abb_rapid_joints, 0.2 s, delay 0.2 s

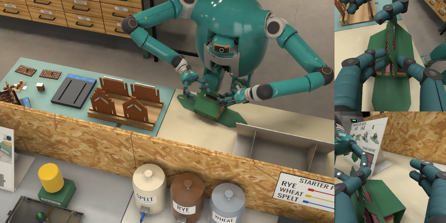R joints 94 59 -111 133 -47 -55 -143, 443 4 1005, 64 76 -6, 77 -64 0, 70, tips 0 -44 145, 12 43 147, -12 43 146. L joints 52 71 -42 115 121 -53 29, 402 104 970, -4 -82 -57, -99 10 -9, 18, tips 0 20 145, 12 -15 147, -12 -16 146. Torso joints 467. Base. Camera 1727 476 2454, -58 -30 -76, -42 91 -3
T_ROB_R: MoveAbsJ [93.7,59.4,-111.3,133.0,-46.8,-54.7,-143.2], vmax, fine, tool0;
T_ROB_R: g_MoveTo 69.7;
T_ROB_R: Set_thumb [0.0,-43.8,145.4];
T_ROB_R: Set_index [11.5,42.8,146.9];
T_ROB_R: Set_middle [-11.5,43.3,146.3];
T_ROB_L: MoveAbsJ [52.3,71.3,-41.6,115.2,120.6,-53.2,28.7], vmax, fine, tool0;
T_ROB_L: g_MoveTo 18.3;
T_ROB_L: Set_thumb [0.0,19.7,144.9];
T_ROB_L: Set_index [11.5,-15.1,146.7];
T_ROB_L: Set_middle [-11.5,-16.3,146.2];
Set_torso [466.7];
Set_base [0.0,0.0,0.0];

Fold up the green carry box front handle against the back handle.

T_ROB_R: MoveAbsJ [92.2,58.6,-111.4,131.9,-48.1,-55.1,-143.0], vmax, fine, tool0;
T_ROB_R: g_MoveTo 69.6;
T_ROB_R: Set_thumb [0.0,-44.2,145.4];
T_ROB_R: Set_index [11.5,42.5,146.9];
T_ROB_R: Set_middle [-11.5,43.0,146.3];
T_ROB_L: MoveAbsJ [52.2,71.3,-41.7,115.2,120.6,-53.2,28.7], vmax, fine, tool0;
T_ROB_L: g_MoveTo 16.7;
T_ROB_L: Set_thumb [0.0,19.4,144.7];
T_ROB_L: Set_index [11.5,-14.8,146.2];
T_ROB_L: Set_middle [-11.5,-15.5,145.2];
